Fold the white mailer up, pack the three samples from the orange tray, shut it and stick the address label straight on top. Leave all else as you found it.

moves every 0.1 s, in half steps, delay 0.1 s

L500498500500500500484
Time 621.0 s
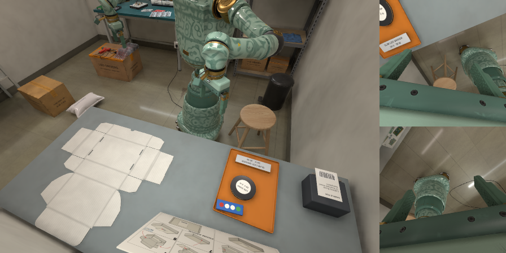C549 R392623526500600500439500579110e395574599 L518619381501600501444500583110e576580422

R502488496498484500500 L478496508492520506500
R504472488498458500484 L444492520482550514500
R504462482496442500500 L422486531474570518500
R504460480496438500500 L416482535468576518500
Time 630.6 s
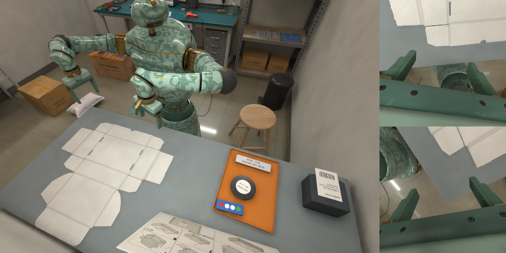C549 R368646425508600496440501420094e326605488 L454646383493600504420492559094e530598389

B517495518
B516495517
B516495516
B515496515
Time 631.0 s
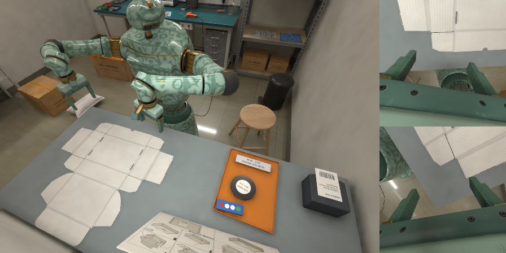C549 R368646416508600496444501417094e323605478 L455646378492600503417492556094e531598387

B513496514
B511496512
B510497510
B509498509
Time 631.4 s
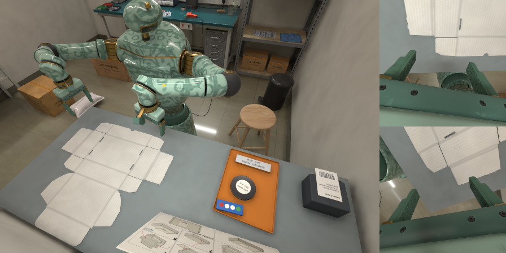C549 R368646408508600497447501415094e320605468 L457646373492600503415492552094e532598386

B507498508
B505498506
B504499504
hold
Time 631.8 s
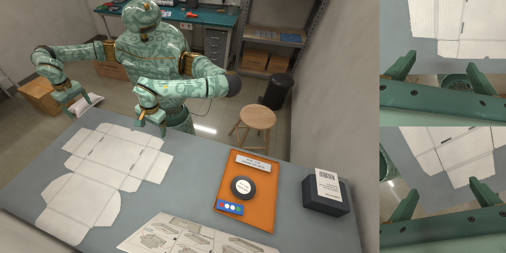C549 R368646404508600497449501414094e319605462 L458646371492600503414492551094e533598385

hold
hold
hold
hold
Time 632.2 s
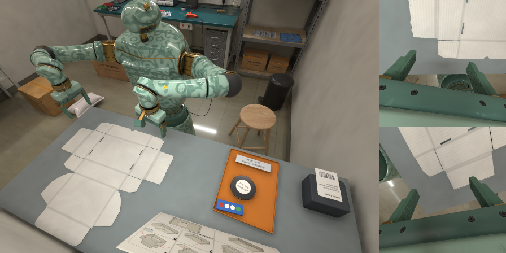C549 R369646404508600497449501414094e319605462 L458646371492600503414492551094e533598385

hold
E490503
E464510
E432518
E408524
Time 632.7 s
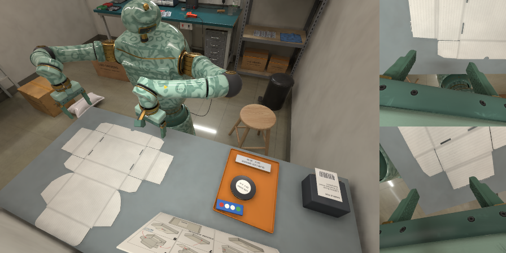C549 R369646404508600497449501414094e319605462 L458646371492600503414492551094e533598385

E403526
E421521
E451513
hold
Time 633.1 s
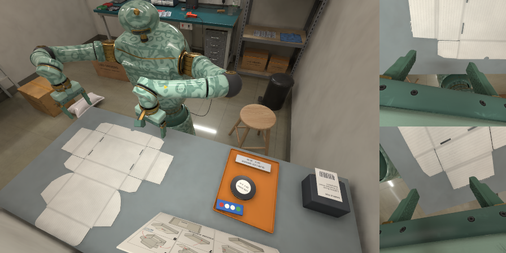C549 R369646404508600497449501414094e319605462 L458646371492600503414492551094e533598385

hold
hold
hold
hold
hold
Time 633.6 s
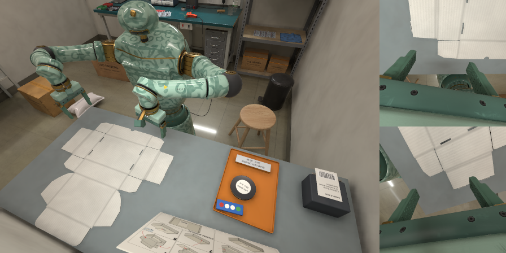C549 R369646404508600497449501414094e319605462 L458646371492600503414492551094e533598385

R519522459500496500505 L478522462500496500500
R538544416498490500500 L455544425500490500494
R547558393498488500500 L444560404502488498500
R545556395496488500500 L444556404500488498500
